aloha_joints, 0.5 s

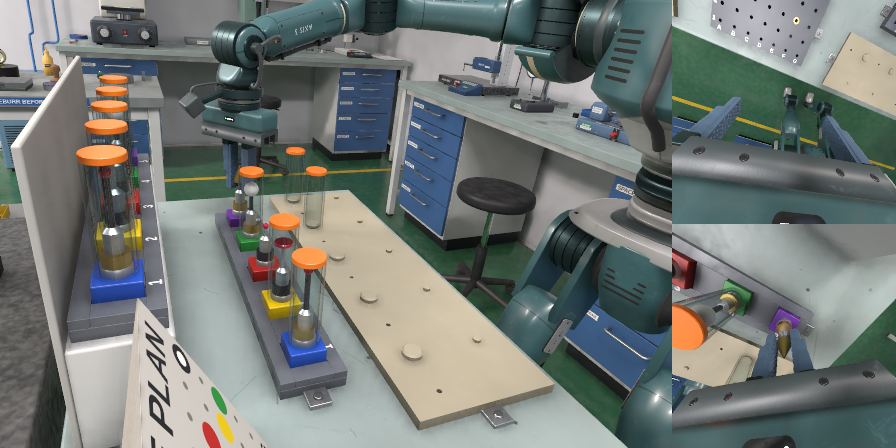R joints 92 51 -106 70 -84 77 166, 543 -381 941, 0 0 -100, 54 -84 0, 19. L joints -26 130 41 117 126 -81 47, 369 251 1159, 0 0 -100, 0 -100 0, 110. Torso joints 441. Base. Camera 794 304 1213, -49 -76 -42, -86 51 8
[-0.446, 2.274, 0.716, 2.035, 2.195, -1.422, 0.818, 1.00, 1.599, 0.882, -1.852, 1.226, -1.464, 1.339, 2.898, 0.17, 0.441, 0.000, 0.000, 0.000]

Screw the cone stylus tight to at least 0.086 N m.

[-0.445, 2.275, 0.717, 2.033, 2.197, -1.424, 0.817, 1.00, 1.585, 0.885, -1.835, 1.228, -1.474, 1.340, 1.896, 0.25, 0.440, 0.000, 0.000, 0.000]
